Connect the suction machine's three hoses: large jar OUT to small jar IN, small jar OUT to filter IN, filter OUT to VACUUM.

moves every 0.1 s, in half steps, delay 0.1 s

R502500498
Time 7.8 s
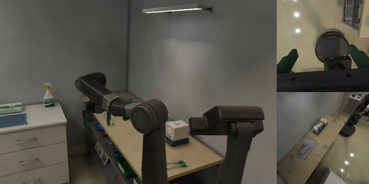C517 R452623493500600500588500547110e511575422

B501501499
B504503497
R500498500 B507507494
B511510490
B515513487
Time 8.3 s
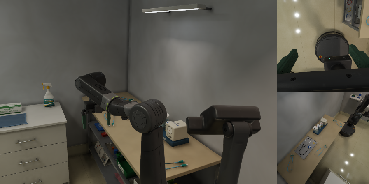C517 R450623495500600500589500546110e508575424

B519516484
B522520481
B525523478
B529525475
B532527472
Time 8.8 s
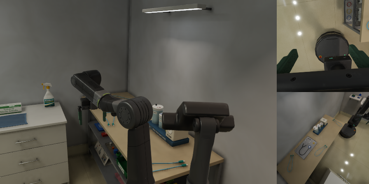C517 R442623510500600500592500538110e495575432

B535530469
B538533467
B541535465
B543537462
B546539460
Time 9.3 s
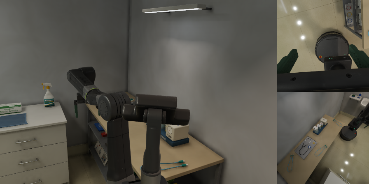C517 R432623530500600500596500527110e474575448

B548541459
B550542457
B552544455
B554545454
B555546453
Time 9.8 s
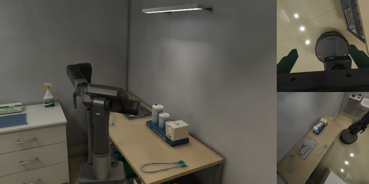C517 R422623563500600500600500509110e451575472

B556547452
B557548451
B557548451
B557548451
B557548451
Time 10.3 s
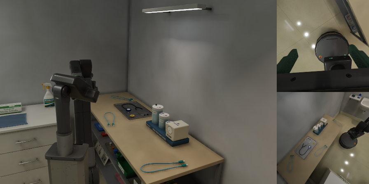C517 R418623597500600500600500490110e430575503

B558548451
B557547451
B556547452
B555546453
B554545454
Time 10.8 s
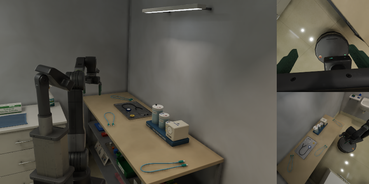C517 R420623629500600500597500474110e415575537

R502500499 B553544455
B551543456
B548541458
B546539460
B544537462
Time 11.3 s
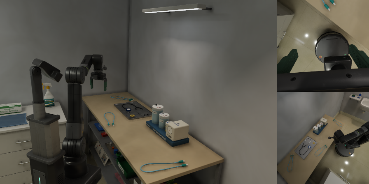C517 R428623661500600500591500458110e407575569

B542535464
B538533467
B535531469
B532529471
B530526474
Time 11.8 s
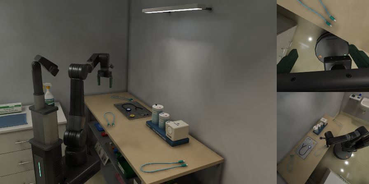C517 R436623680500600500585500448110e405575594

B526523478
B523520481
B519517483
B516513486
B512510489
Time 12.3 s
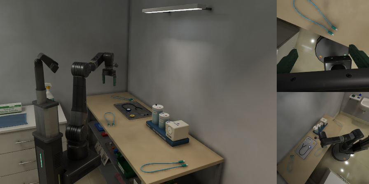C517 R442623693500600500581500442110e405575609

B508507493
B504504496
hold
hold
hold
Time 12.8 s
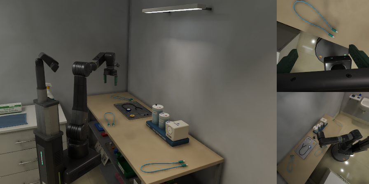C517 R444623695500600500581500441110e405575611

hold
R497514496500500500460
R498532492500500500460
R497556489494494499460
R495578484487486499500
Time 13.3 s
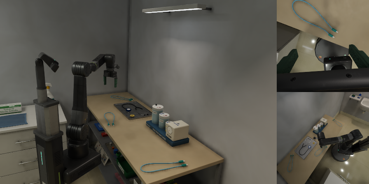C517 R443632693500600497582498443106e405575611

R494600483473472499500
R494612478463458500460
R494620478456446501460
R493618476453440502500
R492616477451438505500
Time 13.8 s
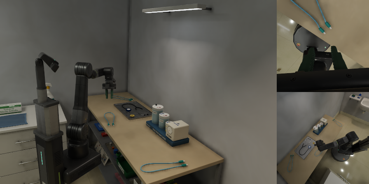C517 R442660688508594466597486483033e406579625

R494612478451440510500
R495600481455450512500
R496584482463462509500
R497562485474476506500
R497542489483486506500
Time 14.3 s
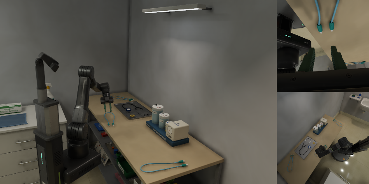C517 R440686683521575437596497529033e405589647

R498526495489492503500
R500514496495496502500
R500506496
R499500497500500500500
hold
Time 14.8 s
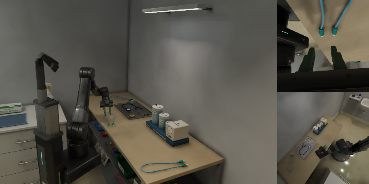C517 R440689683522573435595500532033e405592650

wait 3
R500498496
hold
R500498496
hold
hold
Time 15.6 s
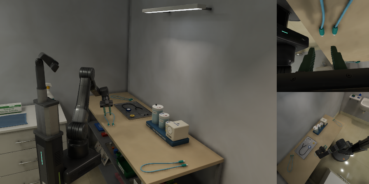C517 R440689683522573435595500532033e405592650

R503512486
R507530474
R511552463
R512566458
R509562466
R505548478
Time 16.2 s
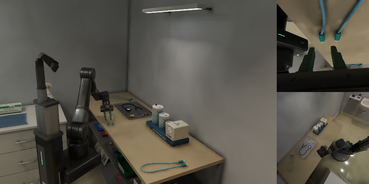C517 R442702675522573435595500532033e407594653

R502530488
R501518494
hold
hold
R501498498
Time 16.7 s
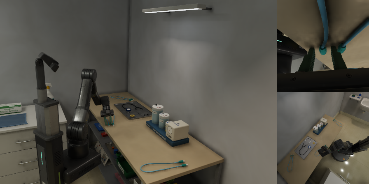C517 R443708673522573435595500532033e408596655

hold
R501498498500502500466
hold
R499500497
hold
hold
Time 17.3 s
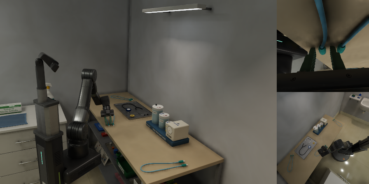C517 R443708673521573435595500531014e408596655

hold
R501496498
R504482497500498500500
R511462497502500501500
R531438494511508504500
R552422492522518510500
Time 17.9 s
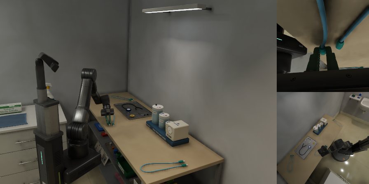C517 R445703673521574436595500531013e409592649

R575414489532526516500
R591412489542530519500
R599414486548530520500
R601416487552528522500
R603416488554522518500
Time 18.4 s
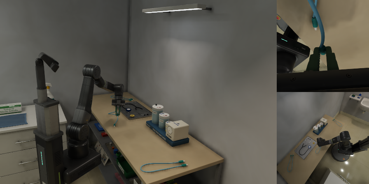C517 R470678670490595470599512505013e421581625

R604416489556516515500
R606422490556512510500
R611430489556508506500
R619442488554504502500
R624456486551502499500
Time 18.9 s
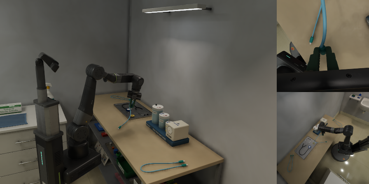C517 R500658667480595522598519504013e431580613

R627472486549500498500
R630482485547498494500
R631492486543498489500
R629498487540498486500
R624506486536498485500
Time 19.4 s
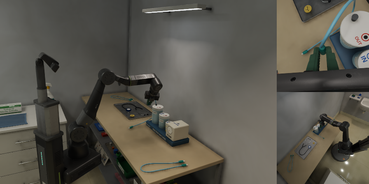C517 R533654664484581556599511512013e455590609

R614512488529498484500
R583522491520498488500
R550528493512500495500
R523526499507500499500
R509518500
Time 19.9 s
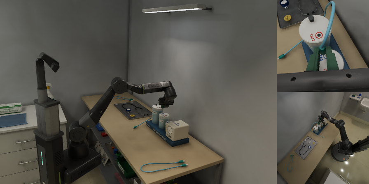C517 R557659661489569571599500515013e471602607

R502508501
hold
hold
hold
hold
hold
